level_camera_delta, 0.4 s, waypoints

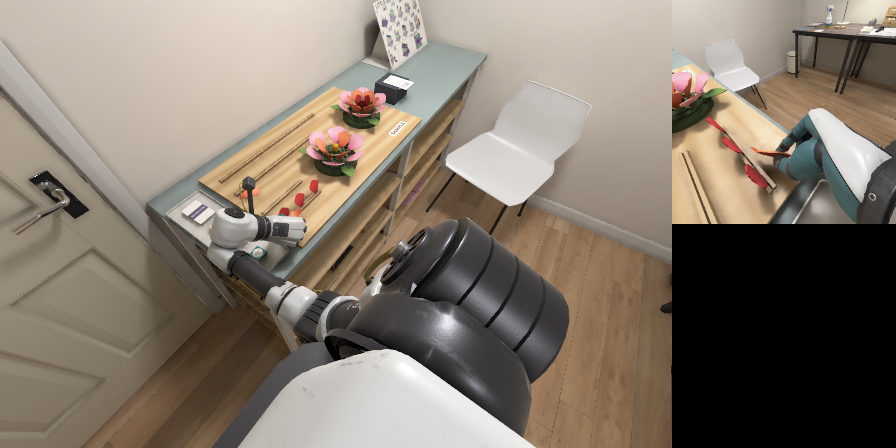R -108 643 491, 10 77 64, 99 1 -17, 0, tips 15 33 124, 17 46 124, 6 45 63, -10 41 57, -22 41 52. Base. Head -53 53. Camera 691, 0 80 60, 100 0 0

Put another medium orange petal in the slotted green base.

R500496499500500500501t502511497i502489495m500500500r500501499l500500500 B500500500
